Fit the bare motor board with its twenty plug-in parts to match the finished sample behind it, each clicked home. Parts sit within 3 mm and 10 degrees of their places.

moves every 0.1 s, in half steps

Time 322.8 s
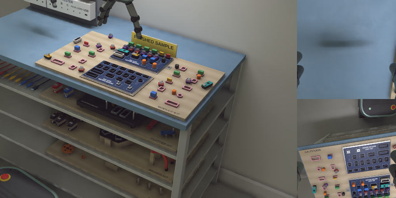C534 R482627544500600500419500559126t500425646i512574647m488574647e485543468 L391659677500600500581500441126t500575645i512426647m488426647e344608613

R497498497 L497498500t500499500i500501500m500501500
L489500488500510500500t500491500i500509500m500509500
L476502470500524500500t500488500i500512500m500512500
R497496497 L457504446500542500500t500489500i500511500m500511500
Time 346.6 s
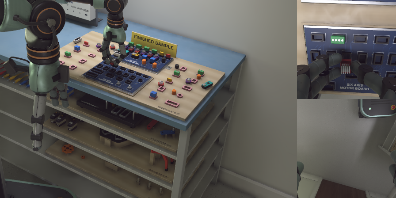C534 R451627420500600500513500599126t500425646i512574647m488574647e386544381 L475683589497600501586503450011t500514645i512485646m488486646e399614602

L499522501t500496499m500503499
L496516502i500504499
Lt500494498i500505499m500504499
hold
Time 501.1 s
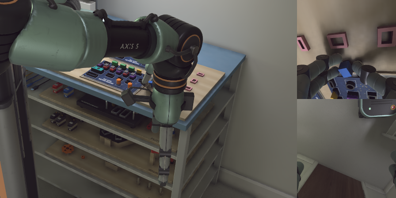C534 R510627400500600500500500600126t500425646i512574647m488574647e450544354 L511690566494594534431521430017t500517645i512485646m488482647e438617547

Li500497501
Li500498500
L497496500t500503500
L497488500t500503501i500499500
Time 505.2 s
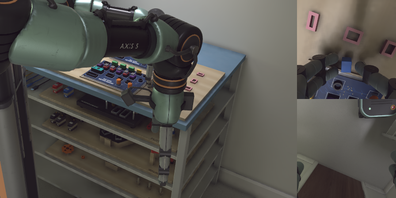C534 R510627401500600500500500600126t500425646i512574647m488574647e450544354 L510689568500600500476500403024t500521645i512480647m488481646e432615570

hold
L497498500500502500500t500496500i500505500m500504500
hold
Lt500496500i500505500m500504500
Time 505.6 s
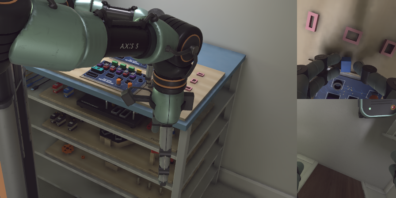C534 R510627401500600500500500600126t500425646i512574647m488574647e450544354 L510689568500600500475500403018t500518645i512484647m488483646e432615570

Lt500496500i500504500m500504500
L499500501500498500500t500497499i500503499m500502499
L499498501t500489496i500509497m500509497
L499494501t500498499i500502499m500502499
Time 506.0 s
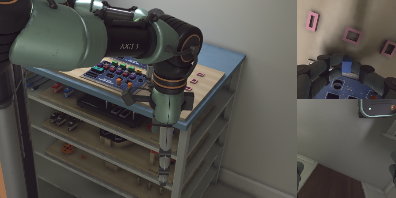C534 R510627401500600500500500600126t500425646i512574647m488574647e450544354 L510689568500600500476500403011t500515644i512487646m488487646e432615570

L499484501t500492497i500507498m500506498
L499468501t500486494i500512496m500511496
L496454502500502500500t500484493i500513495m500513495
L479450503500508500500
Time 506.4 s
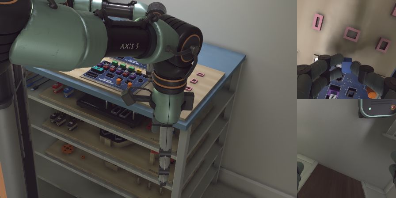C534 R510627401500600500500500600126t500425646i512574647m488574647e450544354 L510682568500600501475501403009t500514644i512488646m488487646e431614571

L456456504500518500500t500486494m500511496
L428472505501528499500t500487494i500511495m500510496
L412490505504534498500t500487495i500510496
L418506504504530498500t500488495m500509497
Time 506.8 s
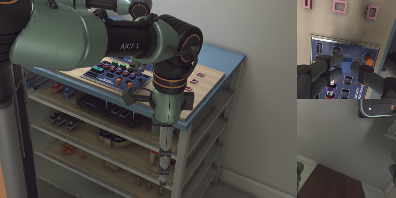C534 R510627401500600500500500600126t500425646i512574647m488574647e450544354 L496677569501600502457503410009t500514644i512488646m488487646e419610576

L441518503503524500500
L469526502
L489528501500504500500t500489496i500509497
L499522501
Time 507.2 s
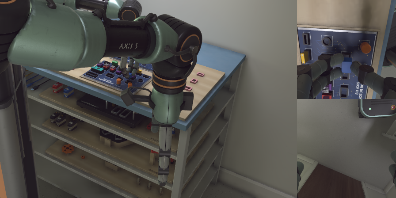C534 R509627400500600500500500600126t500425646i512574647m488574647e450544354 L490683569502600503450504413010t500514644i512488646m488487646e412607575

L501514501m500508497
L499506501t500490496
Lt500491496i500508496m500507497
Lt500492497i500507497m500507498
